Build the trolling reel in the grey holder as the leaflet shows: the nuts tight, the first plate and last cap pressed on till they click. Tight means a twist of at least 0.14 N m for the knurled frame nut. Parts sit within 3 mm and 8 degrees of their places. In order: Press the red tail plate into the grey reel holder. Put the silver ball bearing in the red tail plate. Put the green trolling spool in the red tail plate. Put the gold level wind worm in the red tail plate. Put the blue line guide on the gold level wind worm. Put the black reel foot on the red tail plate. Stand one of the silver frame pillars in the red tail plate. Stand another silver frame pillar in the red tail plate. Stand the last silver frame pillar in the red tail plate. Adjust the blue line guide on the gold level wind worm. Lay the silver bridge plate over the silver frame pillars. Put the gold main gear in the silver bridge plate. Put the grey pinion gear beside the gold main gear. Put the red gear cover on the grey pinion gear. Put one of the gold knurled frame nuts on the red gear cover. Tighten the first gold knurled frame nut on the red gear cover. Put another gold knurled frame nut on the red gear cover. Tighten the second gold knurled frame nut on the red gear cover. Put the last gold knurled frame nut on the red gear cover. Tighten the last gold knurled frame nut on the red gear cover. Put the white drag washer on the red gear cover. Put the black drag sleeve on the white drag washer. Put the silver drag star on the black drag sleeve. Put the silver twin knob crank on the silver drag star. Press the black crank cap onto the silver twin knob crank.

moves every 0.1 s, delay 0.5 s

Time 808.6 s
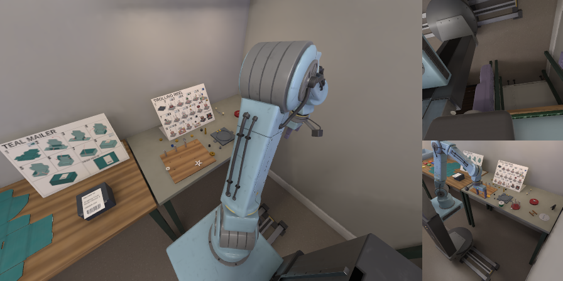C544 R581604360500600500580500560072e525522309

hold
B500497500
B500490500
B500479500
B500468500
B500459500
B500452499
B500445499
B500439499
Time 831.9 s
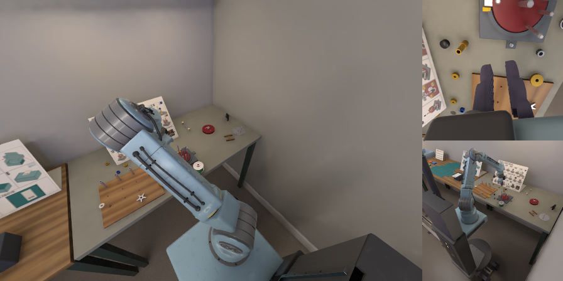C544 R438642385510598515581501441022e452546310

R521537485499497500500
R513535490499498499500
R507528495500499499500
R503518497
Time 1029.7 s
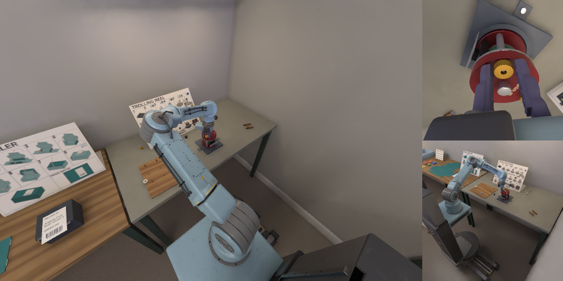C544 R496651412501600500400501506025e454575347

R495500503500443500500
R494500501500445500500
R494500500500444500500
R494500499500444500500
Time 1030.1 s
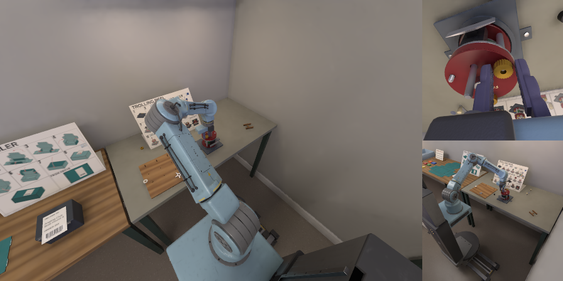C544 R495651414501600501429501430025e462566348

R495499498500445500500
R495499496500444500500
R495500495500444500500
R497500494500444499500
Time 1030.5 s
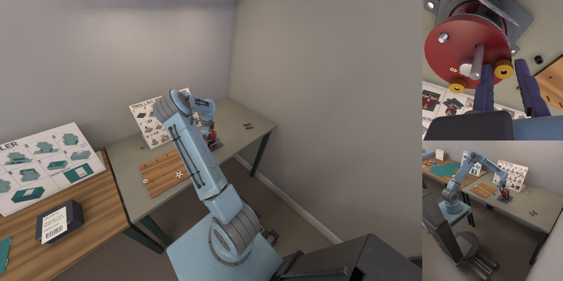C544 R493651415500600501506501400025e471558348

R499500494500444499500
R499500494500443500500
R501500494500445500500
R502500494500444500500
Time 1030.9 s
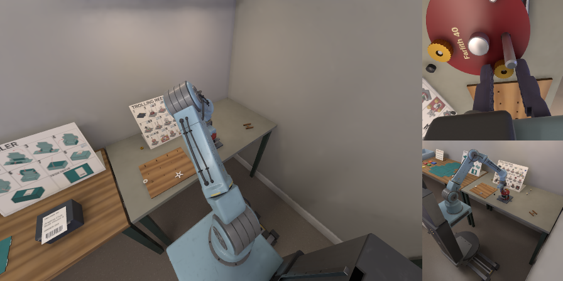C544 R491651414500600501579501438025e481553348

R503500495500443500500
R504500496500443500500
R505500496500444500500
R506500497500444500500e520497502
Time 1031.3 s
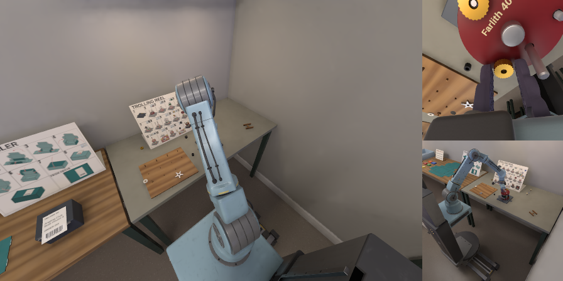C544 R490651412500600501599500517025e490548348

R506500499500445500500
R505500500500444500500
R506500501500444500500
R506500503500444500500
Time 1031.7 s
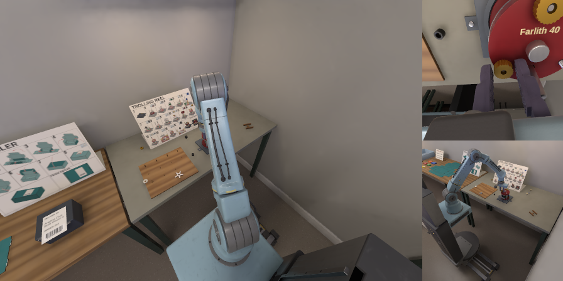C544 R491651410500600501552499585025e501546349

R505500504500445500500
R503500504500453500500
R501500504500464500500
R500500502500480500500
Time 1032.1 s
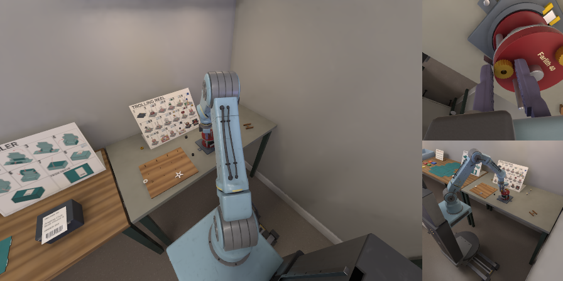C544 R494652409500600501471500596025e510546351

hold
hold
hold
R500500500500500500489
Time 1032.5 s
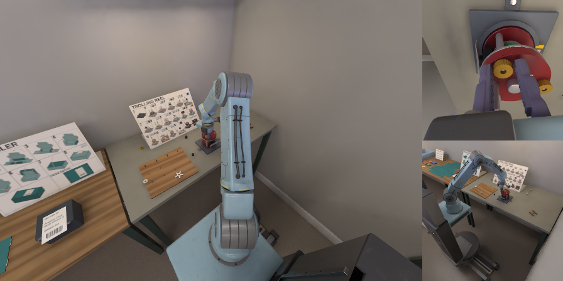C544 R495652411501600501414500550025e517548353

hold
hold
hold
hold
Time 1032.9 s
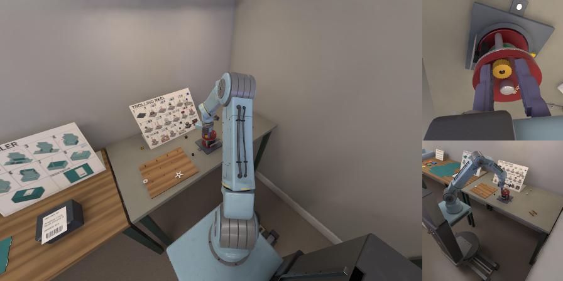C544 R495652411501600501409500541025e518548353

hold
R501500500500500500490
hold
hold
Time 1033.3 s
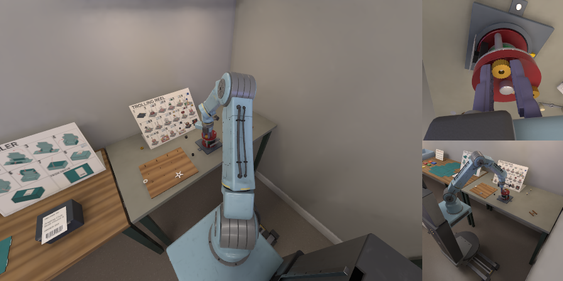C544 R495652411501600501408500540020e518548353

hold
R500500499500508500500
R499500499499521500500
R498500498499535500500
R497500498500548500500
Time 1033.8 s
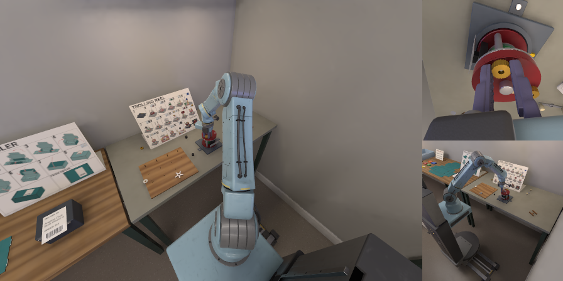C544 R495652411501600501408500540019e518548353

R496500498500554500500
R496500499500555500500
R496500500500556500500
R496500500500556499500e474500495
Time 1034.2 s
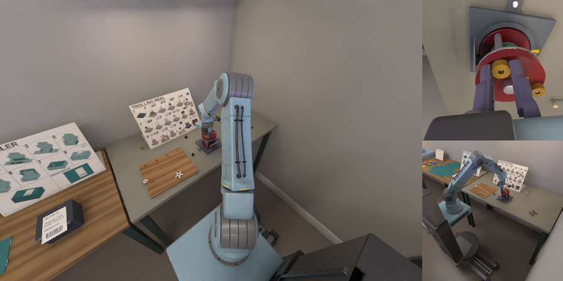C544 R495652411500600500424500565019e515548352

R496501501500557499500e472501496
R496500502500556499500
R497500503500555500500
R497501503500556500500
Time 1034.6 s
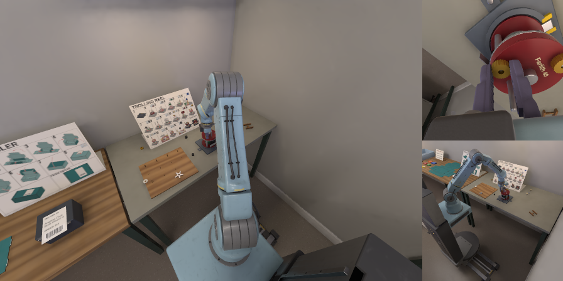C544 R493652410500600500496500600019e507546351

R498501504500556500500
R499501504499556500500
R500501504499556500500
R501501504499556500500
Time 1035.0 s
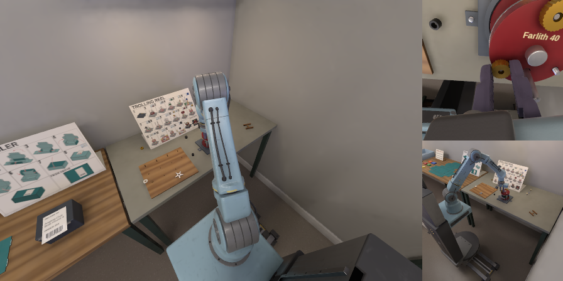C544 R491652411500600501572500569019e496547349

R502501504499556500500
R503501504500556500500
R503501503500557500500e475514499
R504501502500556500500
